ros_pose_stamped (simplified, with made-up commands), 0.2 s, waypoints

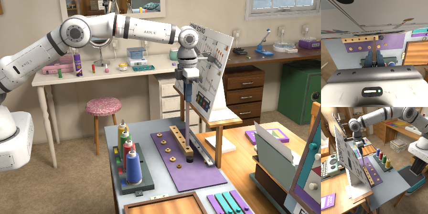R 761 -156 254, 0 0 -100, -5 -100 0, 11. Camera 355 -1150 671, 26 88 -39, 95 -30 -3
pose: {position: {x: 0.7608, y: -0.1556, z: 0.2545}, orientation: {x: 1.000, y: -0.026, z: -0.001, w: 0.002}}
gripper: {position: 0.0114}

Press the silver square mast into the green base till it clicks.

pose: {position: {x: 0.7444, y: -0.1565, z: 0.2741}, orientation: {x: 1.000, y: -0.025, z: -0.004, w: 0.001}}
gripper: {position: 0.0000}
